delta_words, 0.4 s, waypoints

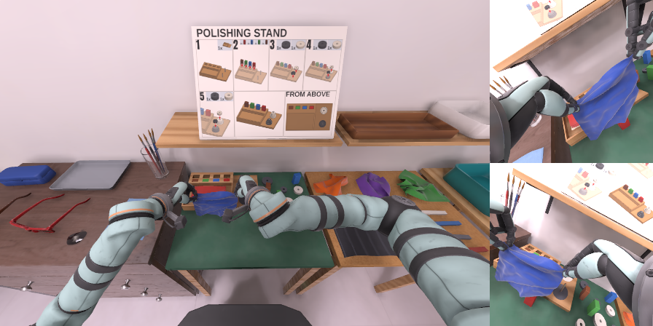R -24 414 295, -38 89 26, 0 -28 96, 0, tips 11 36 105, 15 44 106, 5 38 53. L -160 443 295, 31 91 27, 0 28 -96, 0, tips 13 -39 104, 13 -51 105, 6 -37 54. Base. Head 0 37. Camera 641, 0 70 72, 100 0 0

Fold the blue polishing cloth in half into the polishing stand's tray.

R left 34 down 1 away 24 tipaway 4t503517494i502483493m500500500 L left 35 down 1 away 23 tipaway 4t500495498i500504499m500500500 B500500500
